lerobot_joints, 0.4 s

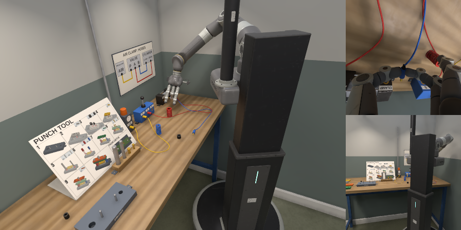R joints 1 72 48 94 -59 47 -117, 479 383 72, -20 24 -95, -95 19 25, 6, tips 0 -16 156, 30 94 177, 0 13 158, -30 94 176. Torso joints 960. Base. Camera -840 387 693, 87 0 -50, -3 -100 -6
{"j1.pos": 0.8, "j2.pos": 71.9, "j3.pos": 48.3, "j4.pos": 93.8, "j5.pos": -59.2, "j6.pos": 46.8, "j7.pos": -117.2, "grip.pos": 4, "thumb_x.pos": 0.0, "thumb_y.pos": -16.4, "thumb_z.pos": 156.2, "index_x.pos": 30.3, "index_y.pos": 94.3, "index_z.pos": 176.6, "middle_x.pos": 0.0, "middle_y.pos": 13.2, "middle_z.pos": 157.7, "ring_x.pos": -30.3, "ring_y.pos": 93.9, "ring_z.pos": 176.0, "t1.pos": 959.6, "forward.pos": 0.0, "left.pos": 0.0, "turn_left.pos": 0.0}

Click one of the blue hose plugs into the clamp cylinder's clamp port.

{"j1.pos": -1.9, "j2.pos": 76.3, "j3.pos": 46.2, "j4.pos": 86.2, "j5.pos": -57.7, "j6.pos": 44.7, "j7.pos": -111.2, "grip.pos": 0, "thumb_x.pos": 0.0, "thumb_y.pos": 2.6, "thumb_z.pos": 143.3, "index_x.pos": 30.3, "index_y.pos": 94.1, "index_z.pos": 176.8, "middle_x.pos": 0.0, "middle_y.pos": -14.9, "middle_z.pos": 138.6, "ring_x.pos": -30.3, "ring_y.pos": 94.0, "ring_z.pos": 175.9, "t1.pos": 959.6, "forward.pos": 0.0, "left.pos": 0.0, "turn_left.pos": 0.0}
